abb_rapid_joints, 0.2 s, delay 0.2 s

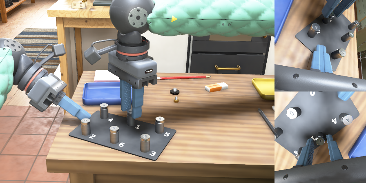R joints 85 49 -83 110 -92 94 159, 728 -200 862, 0 1 -100, 99 -13 0, 30. L joints 69 10 -62 66 116 -102 -65, 803 -128 838, -66 -48 -58, -71 64 28, 0. Torso joints 510. Camera 234 258 1227, 65 -62 -43, -69 -73 1
T_ROB_R: MoveAbsJ [85.1,48.6,-82.9,110.4,-91.8,93.7,158.8], vmax, fine, tool0;
T_ROB_R: g_MoveTo 29.5;
T_ROB_L: MoveAbsJ [68.6,10.3,-62.1,65.6,115.7,-102.3,-64.9], vmax, fine, tool0;
T_ROB_L: g_MoveTo 0.0;
Set_torso [510.1];

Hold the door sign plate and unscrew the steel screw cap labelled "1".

T_ROB_R: MoveAbsJ [85.1,48.6,-82.9,110.3,-91.9,93.7,158.9], vmax, fine, tool0;
T_ROB_R: g_MoveTo 0.0;
T_ROB_L: MoveAbsJ [68.5,10.4,-62.3,65.7,115.4,-102.2,-64.9], vmax, fine, tool0;
